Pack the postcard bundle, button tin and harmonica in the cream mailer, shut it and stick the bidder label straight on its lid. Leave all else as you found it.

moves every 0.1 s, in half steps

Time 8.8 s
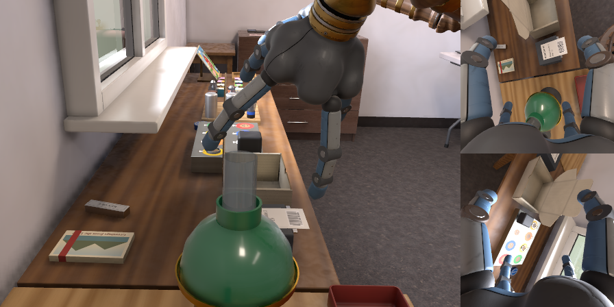C522 R543551542451572450413457525195t500390679i609500679m500609679r391500679e661519517 L514552399478583551588495546195t500610679i610500679m500390679r390500679e629525365

R501498497 L502498499t500499500i497500500m500503500r503500500
Lt500496500i491500502m500502499r509500502
Lt500496501i482500505m500502500r518500505
Lt500495501i482500504m500504500r518500504
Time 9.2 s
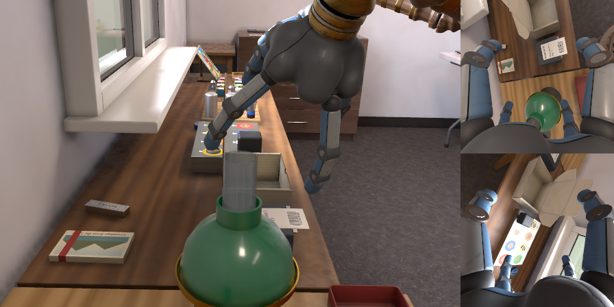C522 R543551542451572450413457525195t500390679i609500679m500609679r391500679e661519517 L514552399478583551588495546193t500606679i597500682m500393679r403500682e629525365

Lt500494501i482500504m500505501r518500504
Li482500502m500504500r518500502
Lt500495501i482500502r518500502
Lt500494501i482500501r518500501
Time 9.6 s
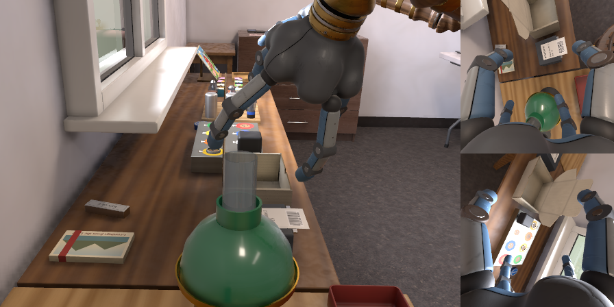C522 R543551542451572450413457525195t500390679i609500679m500609679r391500679e661519517 L514552399478583551588495546182t500599681i575500685m500398679r425500685e629525365

Lt500493500i482500500r518500500
Lt500494500i482500499r518500499
Lt500493499i483500498r518500498
Lt500491499i487500498r518500497
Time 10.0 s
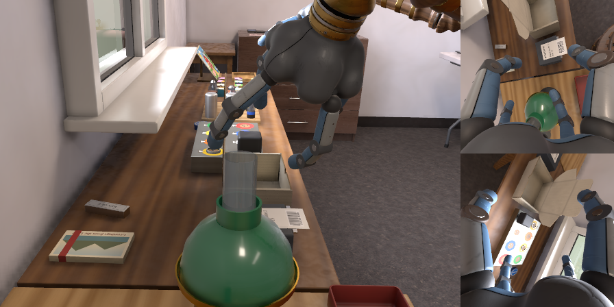C522 R543551542451572450413457525195t500390679i609500679m500609679r391500679e661519517 L514552399478583551588495546172t500589680i554500684m500398679r447500684e629525365

Lt500490498i491500497r517500496
Lt500492498i493500497r517500495
Lt500496499i494500497r517500494
L503500496i495500497r516500494
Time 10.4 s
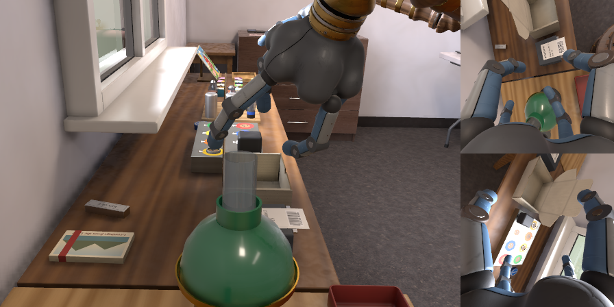C522 R543551542451572450413457525195t500390679i609500679m500609679r391500679e661519517 L514552399478583551588495546163t500580679i545500680m500398679r468500678e629525365

L503498496r516500493
L503498496r515500492
Lr515500492
Lr514500491
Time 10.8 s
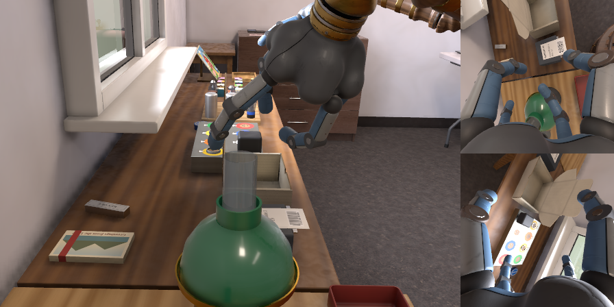C522 R543551542451572450413457525195t500390679i609500679m500609679r391500679e661519517 L514552398478583551588495546163t500580679i542500679m500398679r487500669e629525365

Lr514500490
Lr513500489 B501500500
Lr512500489 B507497497
R502498499 Lr512500488 B518493493
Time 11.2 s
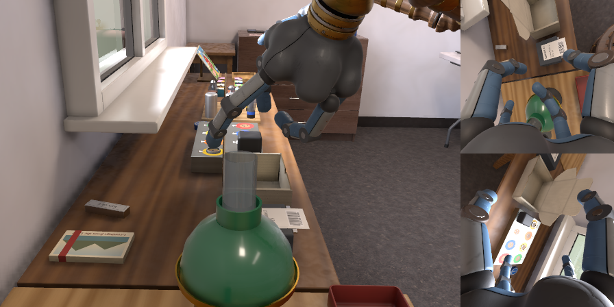C522 R542551544450572451413457525195t500390679i609500679m500609679r391500679e661519518 L513551400478583551589495546163t500580679i542500679m500398679r502500655e628525365

Lr511500488 B529488490
Lr510500488 B537485487
Lr509500487 B541483485
Lr509500487 B541483485
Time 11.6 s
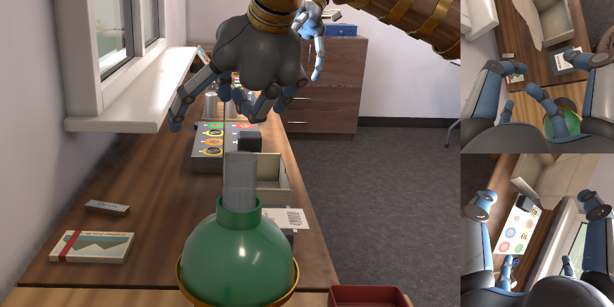C522 R532552561449572453414457529195t500390679i609500679m500609679r391500679e651519529 L496552418481583552591495542163t500580679i542500679m500398679r515500640e612524377

Lr508500487 B536485487
Lr507500486 B528488490
Lr506500486 B518492493
Lr505500486
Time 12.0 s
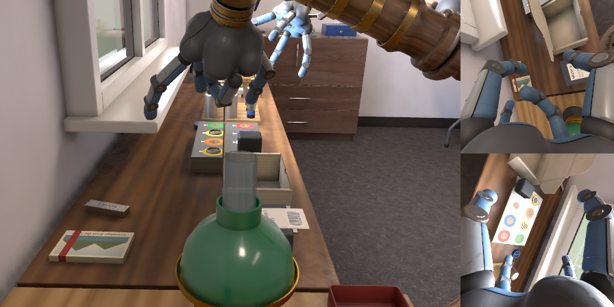C522 R527552572447571454415457531195t500390679i609500679m500609679r391500679e644519537 L487552431482584552592495540163t500580679i542500679m500398679r524500623e600525388

Lr503500489
Lr502500492
hold
hold
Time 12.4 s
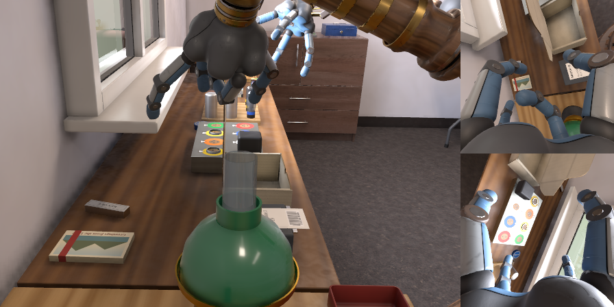C522 R528551571447572454415457531195t500390679i609500679m500609679r391500679e644519537 L489551429482583552592495540163t500580679i542500679m500398679r526500613e600525388

hold
hold
hold
hold
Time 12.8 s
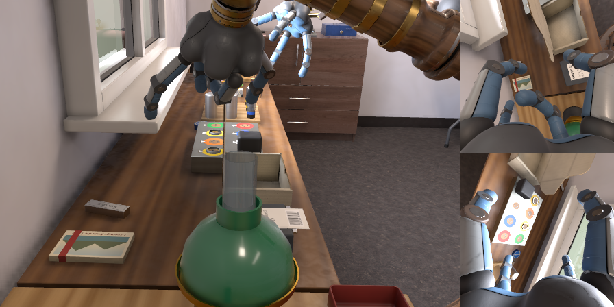C522 R527551572447572454415457531195t500390679i609500679m500609679r391500679e643519538 L488552430482583552592495540163t500580679i542500679m500398679r526500613e600525388

hold
hold
hold
hold
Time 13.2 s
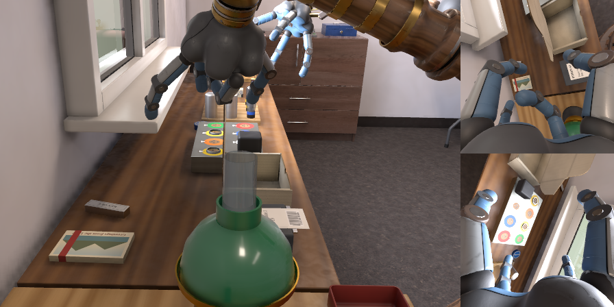C522 R527551571447572454415457531195t500390679i609500679m500609679r391500679e643519538 L488552430482583552592495540163t500580679i542500679m500398679r526500613e600525388

hold
hold
hold
Re498506505 Le494508501
hold
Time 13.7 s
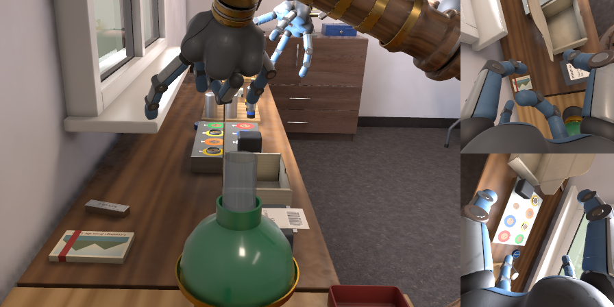C522 R527551571447572454415457531195t500390679i609500679m500609679r391500679e643520538 L488552430482583552592495540163t500580679i542500679m500398679r526500613e600525388

hold
Re499504507 Le493506499
hold
Re498508508 Le491510500
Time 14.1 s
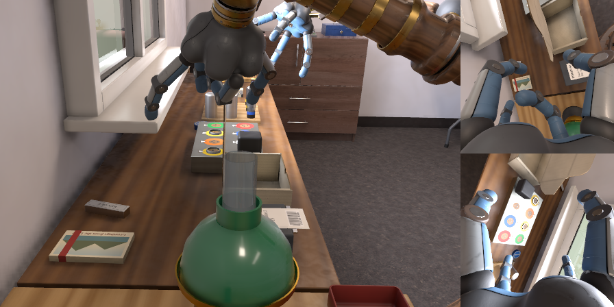C522 R527551571447572454415457531195t500390679i609500679m500609679r391500679e644521538 L488552430482583552592495540163t500580679i542500679m500398679r526500613e599527388

hold
Re497510506 Le492510502
hold
Re498510508 Le491512500
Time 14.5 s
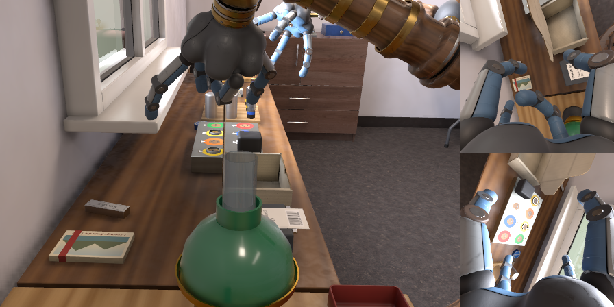C522 R527551571447572454415457531195t500390679i609500679m500609679r391500679e643523539 L488552430482583552592495540163t500580679i542500679m500398679r526500613e599529388

hold
Re498512508 L501498497e489514501
Le489514501
Re499512510 Le489514501
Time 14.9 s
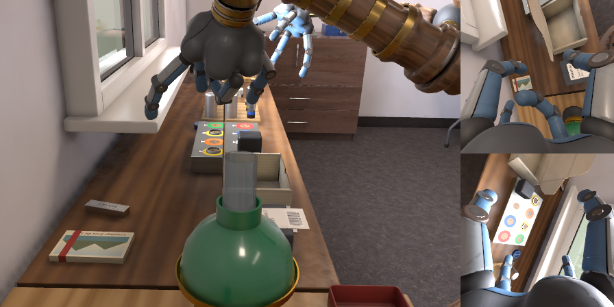C522 R527551571447572454415457531195t500390679i609500679m500609679r391500679e643526540 L488552430482583552592495540163t500580679i542500679m500398679r526500613e597532388

Re499510510 Le489512501
Re498512508 Le491514500
Re496512509 Le489514501
Re497512511 Le489514501
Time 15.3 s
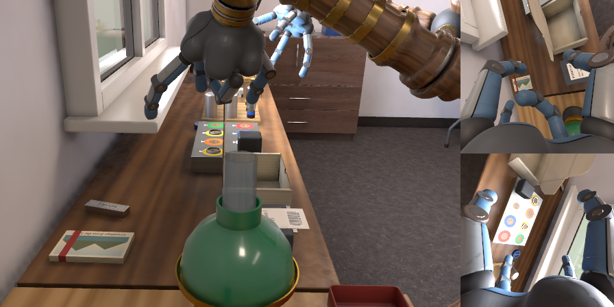C522 R527551571447572454415457531195t500390679i609500679m500609679r391500679e643529541 L488552430482583552592495540163t500580679i542500679m500398679r526500613e596535388

Re497512511 Le489514501
Re497512511 Le488514500
Re497512511 Le488514500
Re497512511 Le489514501
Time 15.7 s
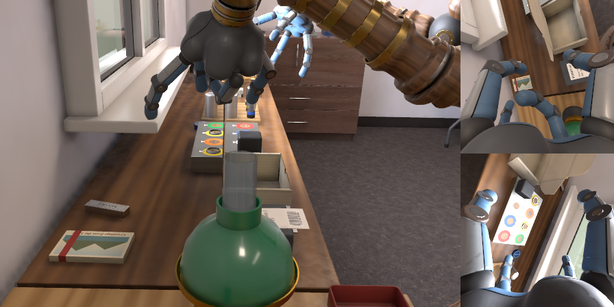C522 R527551571447572454415457531195t500390679i609500679m500609679r391500679e643532542 L488552430482583552592495540163t500580679i542500679m500398679r526500613e594538388

Re497512511 L502498499e488514502
Re497512511 Le488514502
Re497514511 Le487516501
Re497514511 Le487516501
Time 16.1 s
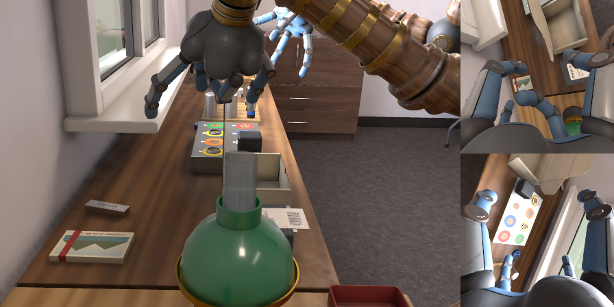C522 R527551571447572454415457531195t500390679i609500679m500609679r391500679e643535544 L488552430482583552592495540163t500580679i542500679m500398679r526500613e593542388

Re497512511 Le487514501
Re497512511 Le488514502
Re497512511 Le488516502
Re495512512 Le487516501
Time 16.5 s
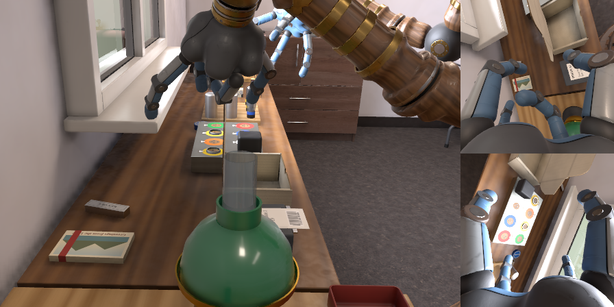C522 R527551571447572454415457531195t500390679i609500679m500609679r391500679e643538545 L488552430482583552592495540163t500580679i542500679m500398679r526500613e591545389

Re495512512 Le487514501
Re497512511 Le487514501
Re497512511 Le487514501
Re495512512 Le487514501
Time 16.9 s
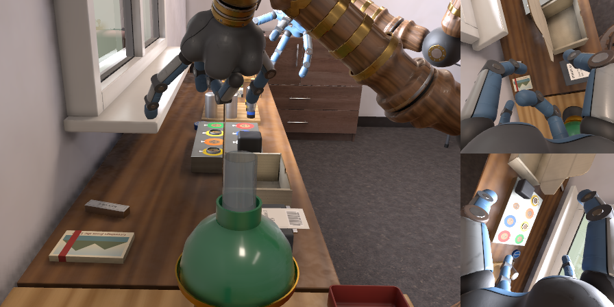C522 R527551571447572454415457531195t500390679i609500679m500609679r391500679e642542547 L488552430482583552592495540163t500580679i542500679m500398679r526500613e589549389

Re495512512 Le488514502
Re497512511 Le486514503
Re497510511 Le487514501
Re497510511 Le487512501
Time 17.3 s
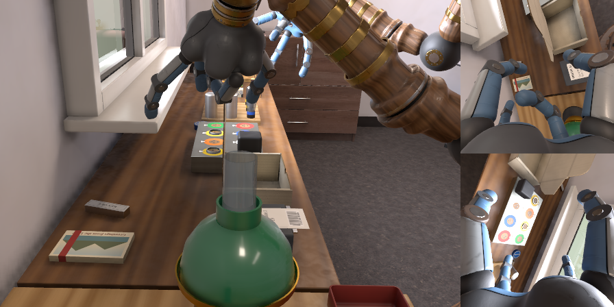C522 R527551571447572454415457531195t500390679i609500679m500609679r391500679e642545549 L488552430482583552592495540163t500580679i542500679m500398679r526500613e586552389

Re497510511 Le488512502
Re497510511 Le488512502
Re495510512 Le487512501
hold
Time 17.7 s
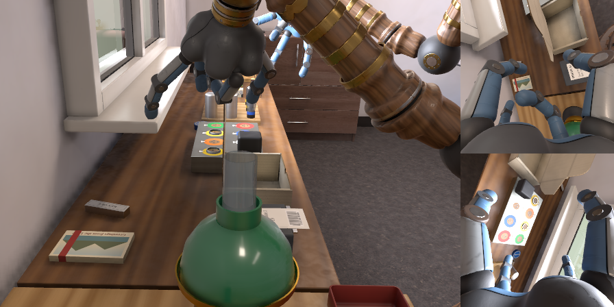C522 R527551571447572454415457531195t500390679i609500679m500609679r391500679e642547551 L488552430482583552592495540163t500580679i542500679m500398679r526500613e584555389

Re496508509 Le488510500
Re495510512 Le485512494
Le486512487
Le488508484
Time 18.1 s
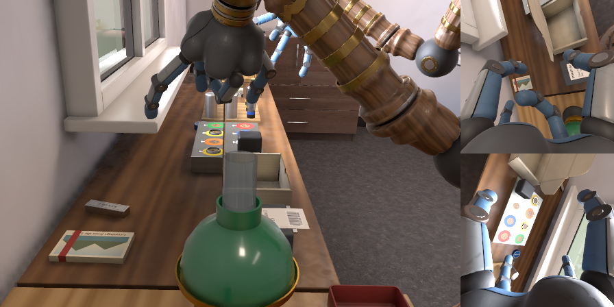C522 R527551571447572454415457531195t500390679i609500679m500609679r391500679e641549552 L488552430482583552592495540163t500580679i542500679m500398679r526500613e582557388

Re496508509 Le488508484
hold
Re496506509 Le490506487
hold
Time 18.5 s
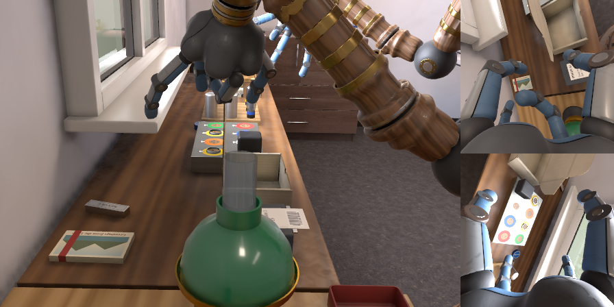C522 R527551571447572454415457531195t500390679i609500679m500609679r391500679e641551553 L488552430482583552592495540163t500580679i542500679m500398679r526500613e581559385

Re496506509 Le489508488
hold
Re497506506 Le491506489
hold
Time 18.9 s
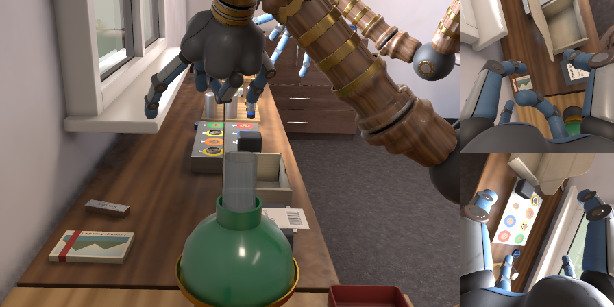C522 R527551571447572454415457531195t500390679i609500679m500609679r391500679e641552554 L488552430482583552592495540163t500580679i542500679m500398679r526500613e579560382

Le492504491
L502500499
hold
Le493502495
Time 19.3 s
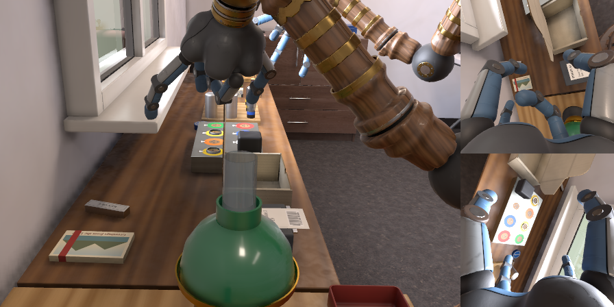C522 R527551571447572454415457531195t500390679i609500679m500609679r391500679e641553555 L488552430482583552592495540163t500580679i542500679m500398679r526500613e578561381

hold
hold
hold
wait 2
Rt500501499i496500500m500496500r504500500
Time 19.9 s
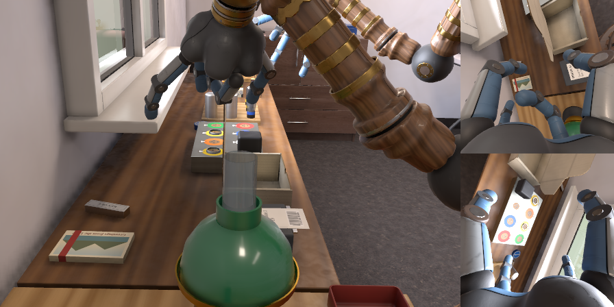C522 R527551571447572454415457531195t500390679i609500679m500609679r391500679e641554555 L488552430482583552592495540163t500580679i542500679m500398679r526500613e578562381

Rt500517505i482500505m500482505r518500505
Rt500518505i482500505m500482505r518500505
Rt500517504i482500504m500482504r518500504
Rt500510502i482500503m500482503r518500503
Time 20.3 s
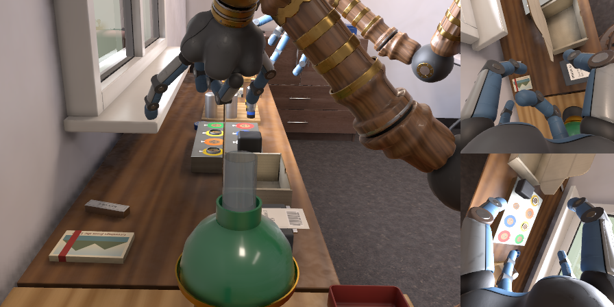C522 R527551571447572454415457531159t500410684i589500684m500589684r411500684e641554555 L488552430482583552592495540163t500580679i542500679m500398679r526500613e578562381

Rt500508500i482500502m500482502r518500502
Rt500507500i482500501m500482501r518500501
Rt500507499i482500500m500482500r518500500
Rt500508499i485500499m500482499r518500499
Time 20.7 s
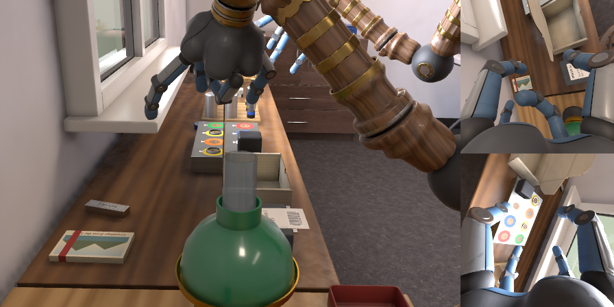C522 R527551571447572454415457531127t500420684i566500685m500566685r434500685e641554555 L488552430482583552592495540163t500580679i542500679m500398679r526500613e578562381

Rt500510498i488500498m500482498r518500498
Rt500511497i491500498m500482497r518500497
Rt500512497i493500498m500482497r518500497
Rt500509497i494500498m500483496r517500496
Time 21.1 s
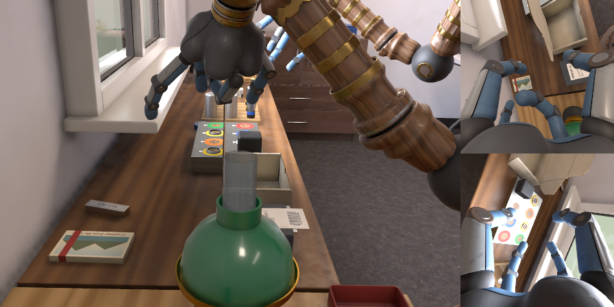C522 R527551571447572454415457531091t500434680i555500683m500544682r456500682e641554555 L488552430482583552592495540163t500580679i542500679m500398679r526500613e578562381

Ri494500497m500488496r517500495
Ri495500497r517500494
R503496496i495500497r516500493
Rr516500493
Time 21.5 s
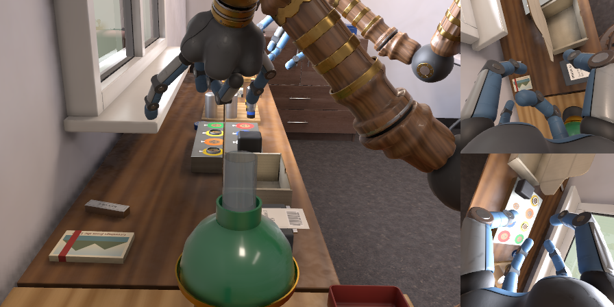C522 R527551571447572454415457531078t500438679i548500679m500535679r476500675e641554555 L488552430482583552592495540163t500580679i542500679m500398679r526500613e578562381

Rr515500492
Rr515500491
Rr514500490
Rr513500490 Li493500501
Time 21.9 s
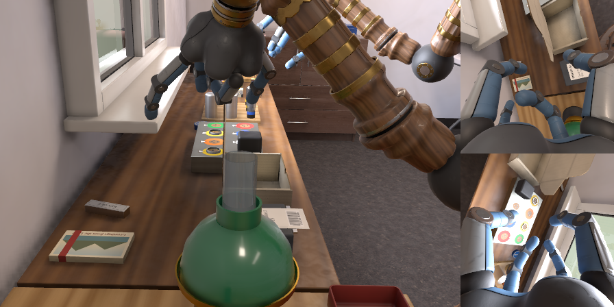C522 R527551571447572454415457531078t500438679i547500679m500535679r494500664e641554555 L488552430482583552592495540163t500580679i542500679m500398679r526500613e578562381

Rr513500489 Li490500499
Rr512500489 Li485500495
Rr511500488 Li484500493
Rr511500488 Li485500493
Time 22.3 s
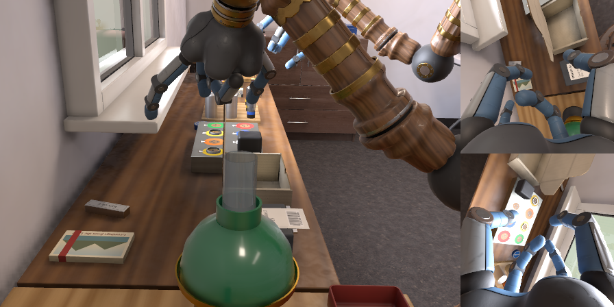C522 R527551571447572454415457531078t500438679i547500679m500535679r509500650e641554555 L488552430482583552592495540163t500580679i525500674m500398679r526500613e578562381

Rr510500487 Li488500495
Rr509500487 Li489500496
Rr508500487 Li489500496
Rr508500486 Li489500495
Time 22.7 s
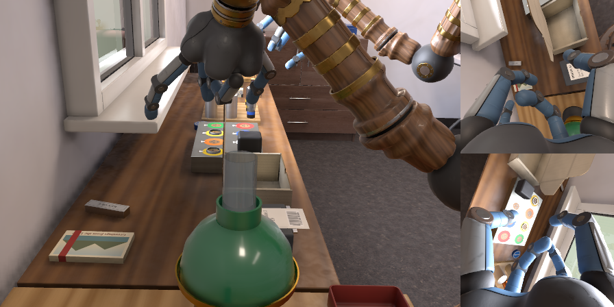C522 R527551571447572454415457531078t500438679i547500679m500535679r520500634e641554555 L488552430482583552592495540163t500580679i511500668m500398679r526500613e578562381

Rr507500486 Li489500495
Rr506500487 Li489500494
Rr503500490 Li490500494
Rr501500492 Li490500493
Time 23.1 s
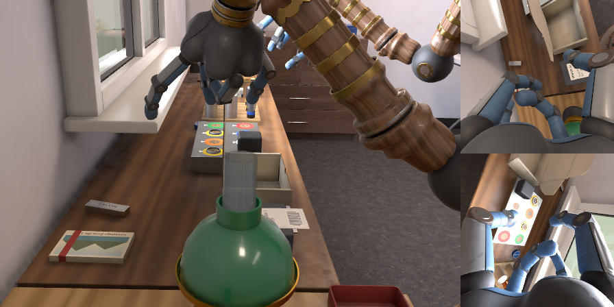C522 R527551571447572454415457531078t500438679i547500679m500535679r526500619e641554555 L488552430482583552592495540163t500580679i498500662m500398679r526500613e578562381

R496506505499508498500r500500494 L492508498497504499500i490500493
R484518516495522498500r499500495 L474528499491510500500i491500494
R474526524492530498500 L453546499485514502500i491500494
R472530527494532497500r500500499 L442558498482518501500i493500495
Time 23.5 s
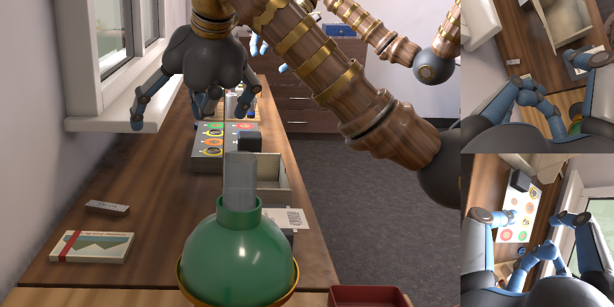C522 R523556576441571460421461547078t500438679i547500679m500535679r526500613e640555552 L480560430486587547595498532163t500580679i488500654m500398679r526500613e574560380

R473530526494534497500 L437564498479522500500
R474528524493536495500 L437566498478524501500
R474526524494536497500 L437564498478522501500
R475528525494534497500 L437564498478522501500e440468490
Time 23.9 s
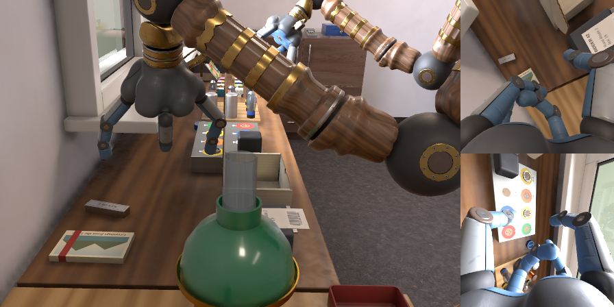C522 R516563582435571472435467568078t500438679i547500679m500535679r526500613e639557547 L466575430495594533599501514163t500580679i486500653m500398679r526500613e562554379

R473528526494534497500 L436564499479522503500
R473528525494534497500 L435564498479522503500
R473528525492534498500 L436564499478522501500
R473528525492536498500 L436566499476522502500
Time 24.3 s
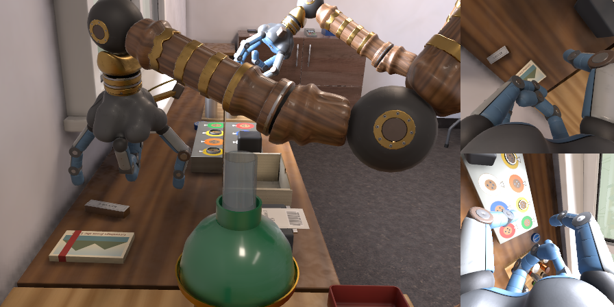C522 R509570589432571485454474585078t500438679i547500679m500535679r526500613e637558544 L451590429500598517600501496163t500580679i486500653m500398679r526500613e548546379

R473528525494536497500 L438564500477522504500
R474528524494534497500 L440560499479522503500
R475528525494534497500e489498504 L449552499483520503500
R473526525494534497500 L461540499488514502500
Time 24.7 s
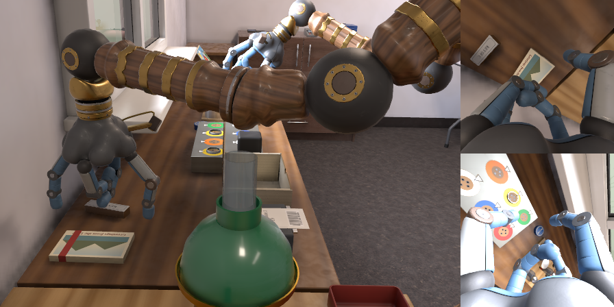C522 R503576595432573499477480595078t500438679i547500679m500535679r526500613e635559543 L438604429502600503598499480163t500580679i486500653m500398679r526500613e534535384

R473526525494536497500 L477524499490508503500
R473526525494536497500
R473528525494534497500
R473526525494534497500 L503498498501500502500
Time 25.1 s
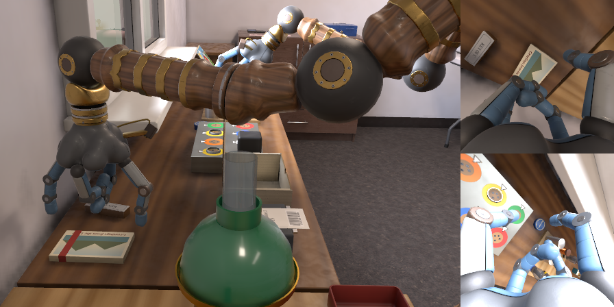C522 R496583602436576512503487599078t500438679i547500679m500535679r526500613e631558544 L436606429501600500597499477163t500580679i486500653m500398679r526500613e532532386

R471526526494534497500
R471526526494534497500
R471528526494534497500
R471526526494534497500
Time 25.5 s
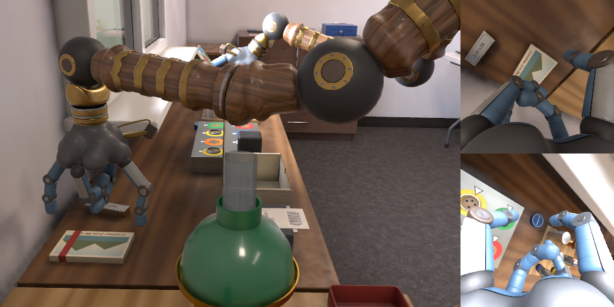C522 R490590609443579523528492596078t500438679i547500679m500535679r526500613e624555547 L436606429500600500597500477163t500580679i486500653m500398679r526500613e532532386

R472526527494536497500 L502498499
R472526527494534497500e452472525
R471526526493534495500e448468527
R471526526493534495500e442464523
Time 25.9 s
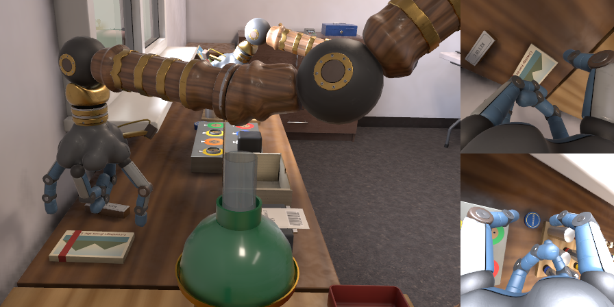C522 R483597615453582532552497585078t500438679i547500679m500535679r526500613e614550551 L436606429500600500597500477163t500580679i486500653m500398679r526500613e532532386

R471526526494534497500
R472524527494534497500
R473524525494532497500
R474522524494530497500
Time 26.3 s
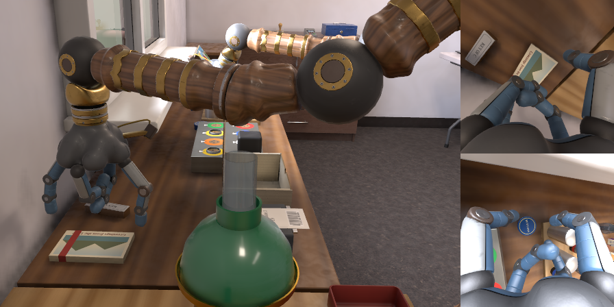C522 R477604622464585538572499569078t500438679i547500679m500535679r526500613e601541554 L436606429500600500597500477163t500580679i486500653m500398679r526500613e532532386

R483514514495522498500
R493502504
hold
hold
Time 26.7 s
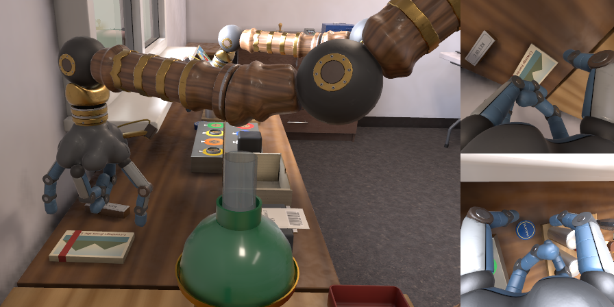C522 R475605623467586539577500564078t500438679i547500679m500535679r526500613e595537555 L436606429500600500597500477163t500580679i486500653m500398679r526500613e532532386

hold
R502498499
hold
L501500502
hold
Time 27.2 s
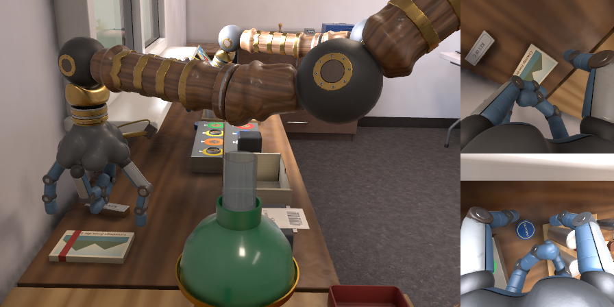C522 R475605623467586539577500564078t500438679i547500679m500535679r526500613e595537555 L436606429500600500597500477163t500580679i486500653m500398679r526500613e532532386

hold
hold
R505518497 L497518499
R509540495502502499500 L493538499
